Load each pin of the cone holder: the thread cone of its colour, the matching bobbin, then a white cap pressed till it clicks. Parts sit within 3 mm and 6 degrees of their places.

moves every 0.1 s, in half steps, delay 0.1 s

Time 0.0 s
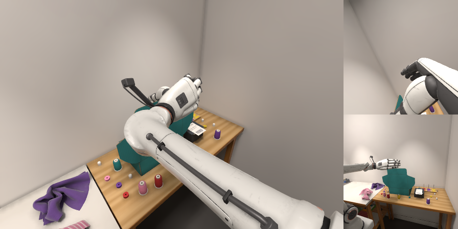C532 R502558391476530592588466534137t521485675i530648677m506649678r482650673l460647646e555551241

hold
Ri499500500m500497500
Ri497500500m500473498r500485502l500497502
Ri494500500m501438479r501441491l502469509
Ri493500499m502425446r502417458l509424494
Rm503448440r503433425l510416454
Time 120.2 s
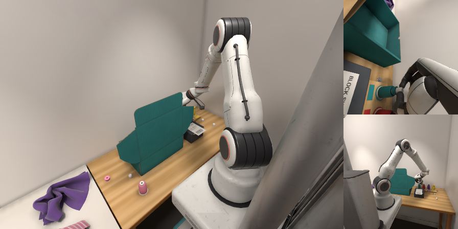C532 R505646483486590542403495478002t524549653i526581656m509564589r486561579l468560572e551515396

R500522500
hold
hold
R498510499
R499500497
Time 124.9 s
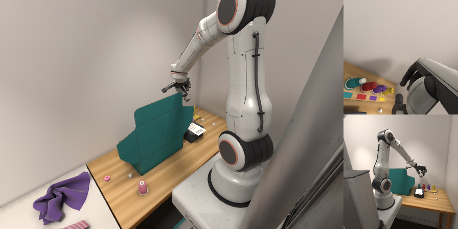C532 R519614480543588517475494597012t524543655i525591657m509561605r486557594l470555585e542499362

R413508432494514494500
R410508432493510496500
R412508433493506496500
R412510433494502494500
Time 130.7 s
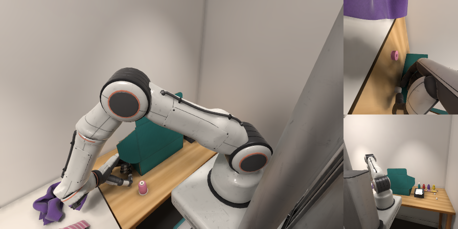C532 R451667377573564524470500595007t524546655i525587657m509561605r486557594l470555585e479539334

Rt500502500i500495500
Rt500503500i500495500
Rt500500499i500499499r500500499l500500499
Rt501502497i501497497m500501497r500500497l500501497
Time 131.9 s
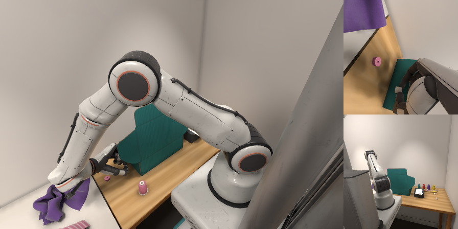C532 R446653382569567527463501593003t524548654i526582657m509562594r486558584l470558576e485530336

R484404552497488505500
R493406557497490505500m500502498r500502498l500501498
R502406560495492504500
R514410565496494502500
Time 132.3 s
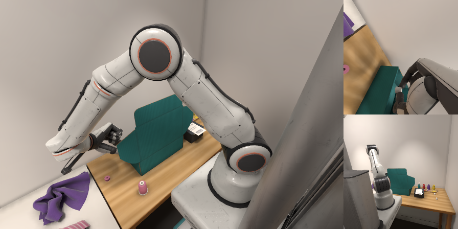C532 R442633394564571530456502590003t524548654i526582657m509563590r486559580l469559573e496517341

R520414569496496502500m500501499r499502499
R531422571494496501500
R541426575
R549432576496498500500
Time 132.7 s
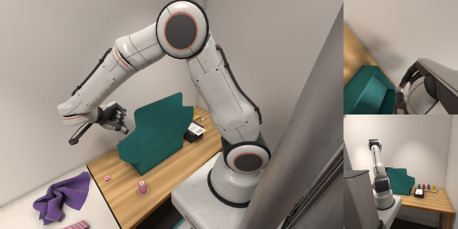C532 R447615409562573529452506588004t524548654i526582657m509564589r485561580l469559572e510508347

R556440577496498500500
R562446579494498501500
R567454577494500501500
R572462578496500500500
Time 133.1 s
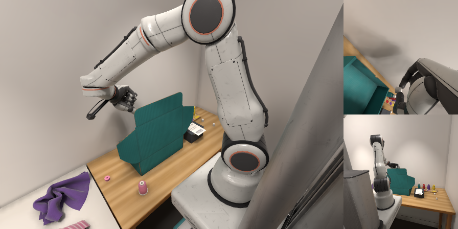C532 R459603426561575526451510587004t524548654i526582657m509564589r485561580l469559572e523502350

R574470577494498499500
R578476579494498501500
R580480580496498502500
R581488579497496501500
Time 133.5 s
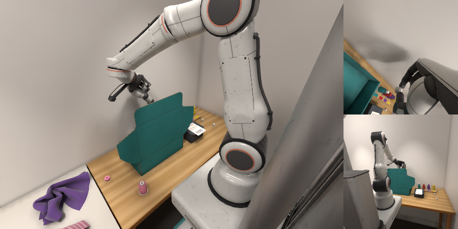C532 R477597445561576522450514586004t524548654i526582657m509564589r485561580l469559572e536498352

R580494576497494501500
R578498575499494502500
R579502578501494503500
R579508578501492503500
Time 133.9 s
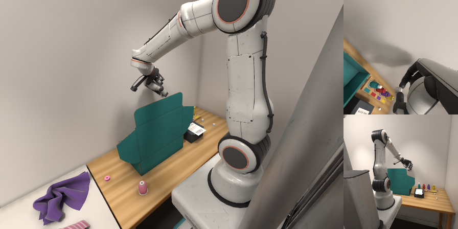C532 R492596460560577523447516584004t524548654i526582657m509564589r485561580l469559572e540497353

R579510578501490503500
R577514576503488502500
R576516575505486503500
R576520575508484503500
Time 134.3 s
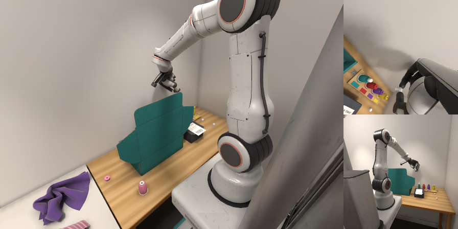C532 R508599477557578527441515579004t524548654i526582657m509564589r485561580l469559572e544497356

R576524575510484504500t502505499i501494497
R575528573510482504500
R574530574511478502500
R573536572512472503500
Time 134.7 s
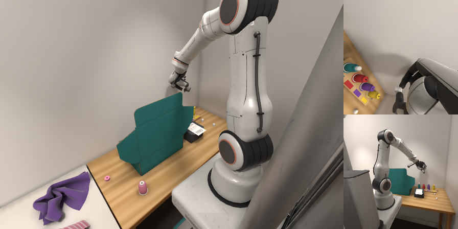C532 R524604494551577538431510572004t525548655i526582656m509564589r485561580l469559572e546499363

R570540569515470502500
R563544561515468502500
R554546553515464502500
R545548542515464502500
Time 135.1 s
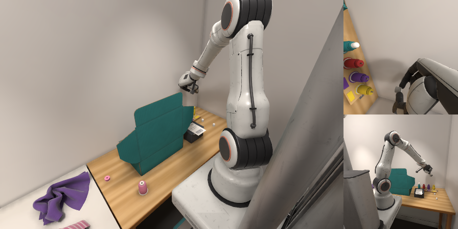C532 R539615511538572557415503553004t525548655i526582656m509564589r485561580l469559572e552503377

R531554529514464504500
R518564516514464504500
R511568509514468504500
R503570502511474505500
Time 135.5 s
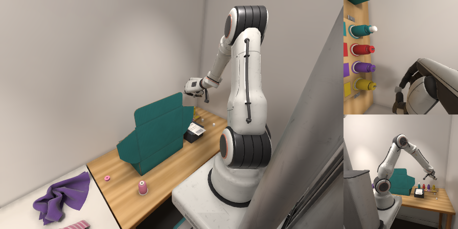C532 R543627517520566572404497529004t525548655i526582656m509564589r485561580l469559572e559511390

R499568497507482504500
R498552496
R498532496
R499514497
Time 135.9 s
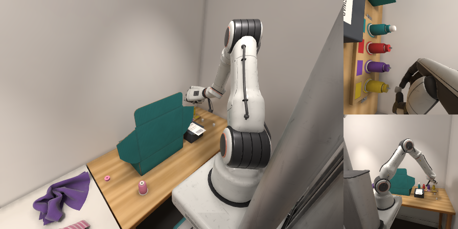C532 R542638517513565575402495521004t525548655i526582656m509564589r485561580l469559572e561517397

hold
hold
hold
Rt500506498
hold
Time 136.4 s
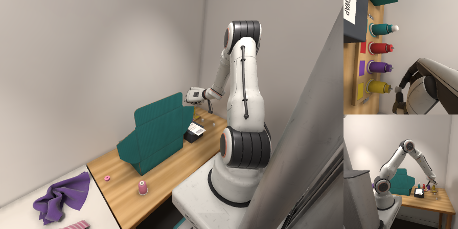C532 R542639517513565575403495522004t525548655i526582656m509564589r485561580l469559572e561518398

R498496496
hold
hold
hold
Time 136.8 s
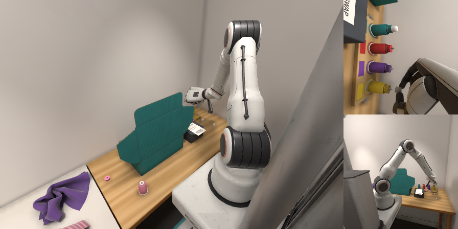C532 R542639517513565575403495522004t524548655i526582656m509564589r485561580l469559572e561517398

R501506498
R503512499
R503514499
R501510498
R499512497
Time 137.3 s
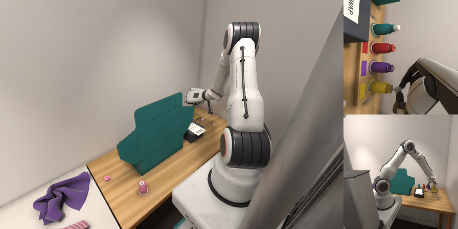C532 R542641517513565575403495522004t524548655i526582656m509564589r485561580l469559572e561519399

R499512497
R499508497
hold
hold
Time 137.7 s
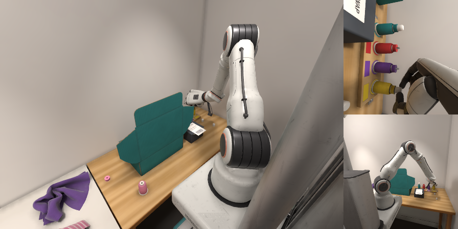C532 R542644517513565575403495522004t524548655i526582656m509564589r485561580l469559572e561520401

Rt501504498i501496498
Rt500501499i500499499
Rt500499500i500501500
Rt500499500i500501500
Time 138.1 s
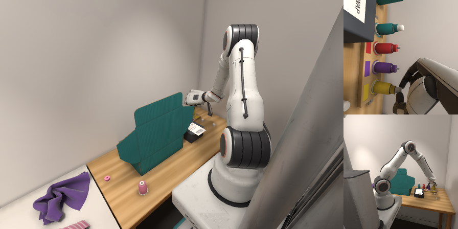C532 R542644517513565575403495522005t524547655i526582656m509564589r485561580l469559572e561520401

Rt500498500i500502500
hold
R501498498
Ri499502500m500499505r500498503l501498503
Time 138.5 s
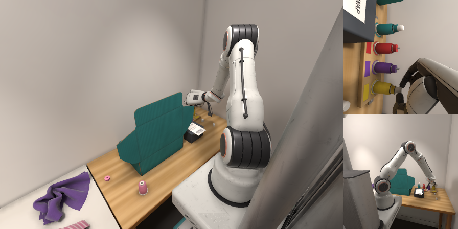C532 R542644517513565575403495522008t524545655i526585656m509564589r485561580l469559572e561520401

Rt501501500m500498510r501497505l500498505
Rm500497511r501495506l501497505
Rm499500508r501498508l500498507
R499496497497498501500m499500506r500500506l501500505
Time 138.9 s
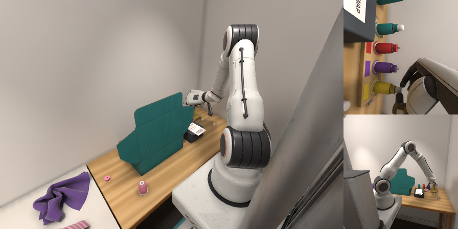C532 R542644517513565575403495522007t525546655i525587657m509561600r486557586l469556578e561520401

R499494497493498500500r499501505l501501504
R500492500486500503500m500500503r499500503l501500503
R497490501481498504500r500500503
R499486502475498506500
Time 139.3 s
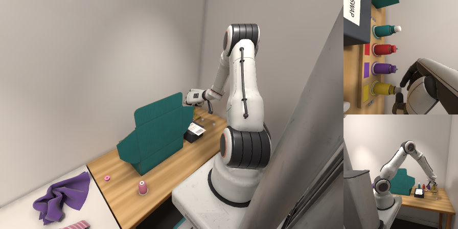C532 R542644517511570570402495521007t525546655i525587657m509561604r486557593l470556584e562520400

R500484500472498506500
R502484501470500507500
R500488500470500507500
R500490500474500505500
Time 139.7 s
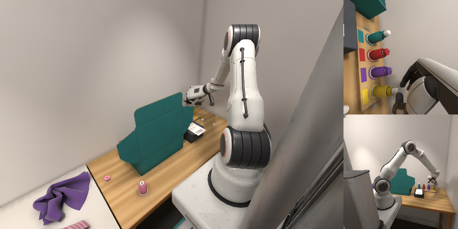C532 R542642517507584554402495521007t525546655i525587657m509561605r486557594l470556584e562520401

R501492498478498505500
R501492498485500505500
R501494498492500502500
R499496497496500500500
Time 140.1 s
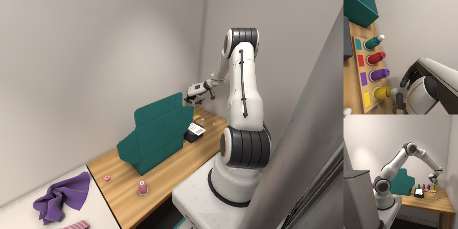C532 R542641516504591542402495521007t525546655i525587657m509561605r486557594l470556584e563523403

hold
hold
R498500496t500503500i501497500
Rt500505500i501495500
Ri501495500
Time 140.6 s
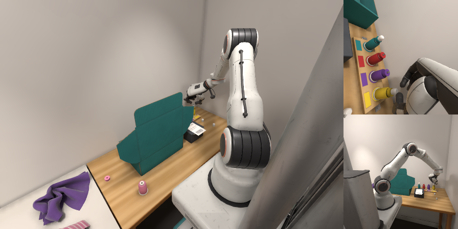C532 R542641516505591541402495521006t525547655i525587657m509561605r486557594l470556584e563523404

Rt499503500i500495500
R499500497t499503500i500495500
R499502497t500503500i500495500
R500508500t500504500i500494500
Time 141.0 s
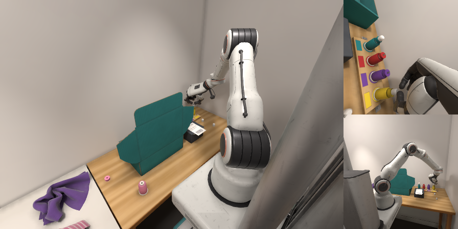C532 R542642516505591541402495521000t524552655i526580657m509561605r486557594l470556584e563523404

R501512503t500504500
R501516503t500503500i500499499
R501522503t501502501
R501526503
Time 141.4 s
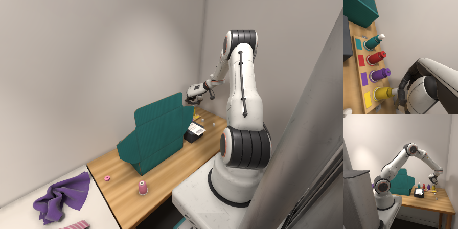C532 R542643517505591541402495521000t523558653i526578658m509561605r486557594l470556584e563525405

R499528502
R500528500i500499500
hold
hold
R499510494t502487504i499507500
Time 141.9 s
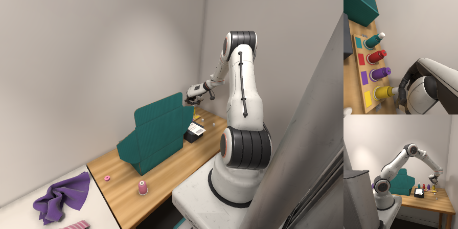C532 R542644518505591541402495521000t522560651i526579657m509562605r486557594l470556584e563526406

R497498489t503482505i499511500
R497490489t504480505
R501488491t503484505i499503500
Rt502493502i500499500
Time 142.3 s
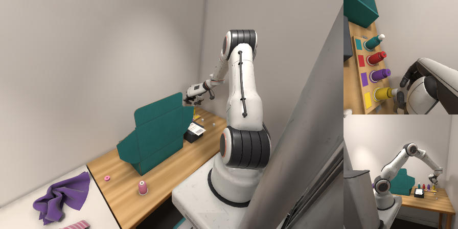C532 R541642517505591541402496521008t525546654i525588657m509562605r486557594l470556584e563524404

Rt499504499i500498500
R499506497t498507498
R499514497t498506499
R499518497
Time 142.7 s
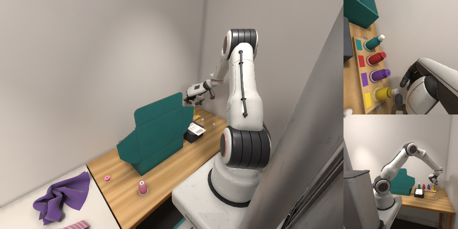C532 R542642516505591541402495521010t525543655i525588657m509562605r486557594l470556584e563524404

R501514498
R501508498
hold
Rt501501500
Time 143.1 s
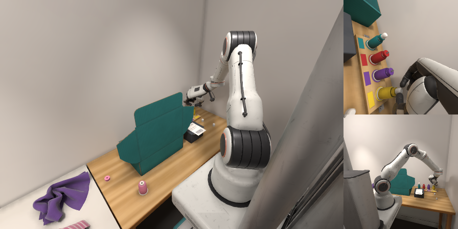C532 R542646516505591541402495521008t524546655i525587657m509562605r486557594l470556584e563525406

hold
Rt500498500i500497500
Ri501495500
Ri501495500
R499498497i500494500
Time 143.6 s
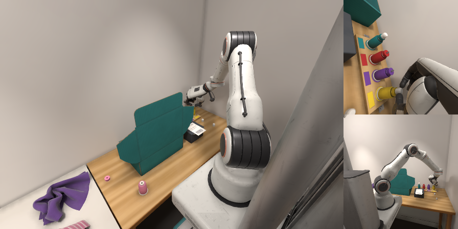C532 R542646516505591541402495521008t524544655i526584657m509562605r486557594l470556584e563526406

Ri500495500
Rt500502499i500499499
Rt501505499i501497498r500500499
Rt501507498i501495497m500500496r500500496l501500496
Rt500505499i500496498
Rt500505498i500495498m500500495r500500496l501501496
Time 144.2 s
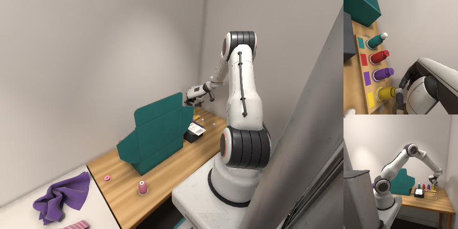C532 R542646516505591541402495521004t525546655i526581657m509562604r486557592l470556583e563526406

Ri501495498m500500495r500500496l501501496
Rr500500496
Rm500500496r500501496l500501497
R499494497m500500496r499501496l500501497
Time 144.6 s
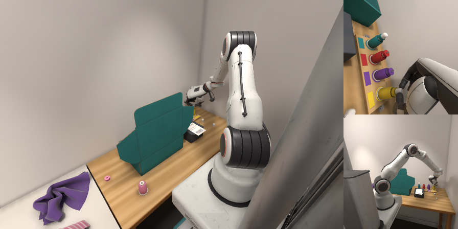C532 R542646516505591541402495521004t524546655i526581657m509562597r486557587l470557578e563526406

R499492497t501505498i501494497m500500496r499501496l500501497
Rm500500496r499501496l500501497
Rt501506498m500501497l500501498
Rt500507497i501493496m500501497r500502498
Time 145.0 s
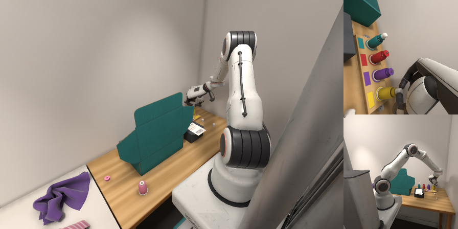C532 R542646516505591541402495521004t525546655i526580657m509562592r486558582l470558574e563525405

Rt500508497i501492496m500502498l500501499
Rt500506497i501494497m500501499
Rt500502499i500498499m500500501r500499500
R499496497t500499500i500501500m500499501l500499501
Rt500499500i500502500m500499501
Rt500498500i500502500
Rt500498500i500502500
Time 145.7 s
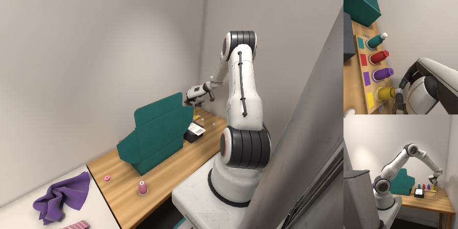C532 R542646516505591541402495521007t525544655i526582657m509563590r486559580l468559573e563525405

Rt500494500i499507499m500499503r500499502l501499502
R500496496t500496499i499508499m500499508r500497504l501498504
R500494496t500499500m500500509r500499508l501499503
R501486498t500503500i500502500m500500509r500500506l501498507
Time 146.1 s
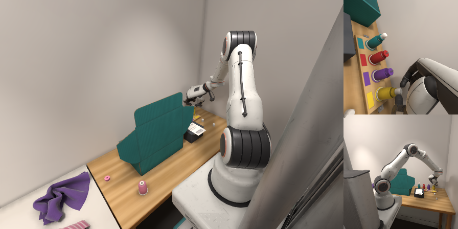C532 R542645516505591541402495521014t525540655i525589656m509561594r486557583l469557575e563525405

R502478497500498500500m500500507r500500504
R509472489500494500500m500500503r500500503l501499506
R519478477500486500500m500501502r500500503
R535496463501478498500r500500503
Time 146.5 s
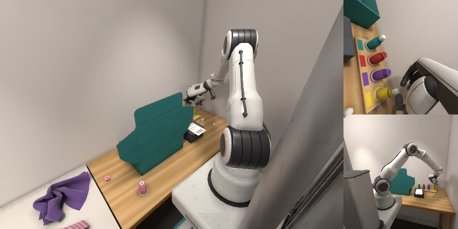C532 R542642516504591541402496519013t525542655i525591656m509561604r486556590l470555582e564523404

R549520448500472496500m500500502r500500503l500500501
R557544439499468494500
R557560439498466496500
R543566454498474496500
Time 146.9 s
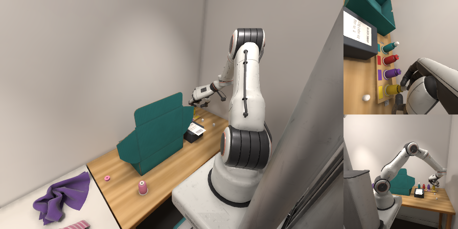C532 R553647504497591542400499496012t525543655i525591656m509561606r486556594l470555585e571525404

R528566470498482496500r500501500
R512550484498490499500
R504534493
R499514497
